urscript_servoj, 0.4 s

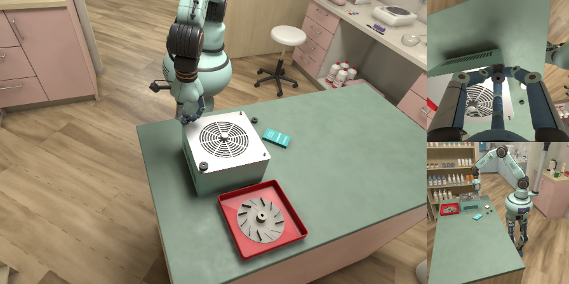R joints 118 36 96 5 51 -167, -251 -471 1013, 0 0 -100, 70 72 0, 19, tips 0 -18 146, 15 9 146, -15 8 146. Torso joints 317. Base. Camera -414 -1051 1560, 28 62 -74, 94 -34 7
servoj([2.0559, 0.6247, 1.6739, 0.0842, 0.8820, -2.9115])
rq_move(221)
set_thumb([0.000, -0.018, 0.146])
set_index([0.015, 0.009, 0.146])
set_middle([-0.015, 0.008, 0.146])
set_torso([0.317])
set_base([0.000, 0.000, 0.0000])

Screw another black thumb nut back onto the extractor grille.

servoj([2.0552, 0.6296, 1.6789, 0.0850, 0.8705, -2.9121])
rq_move(247)
set_thumb([0.000, -0.007, 0.141])
set_index([-0.001, 0.001, 0.138])
set_middle([0.001, -0.001, 0.136])
set_base([0.000, 0.000, 0.0001])
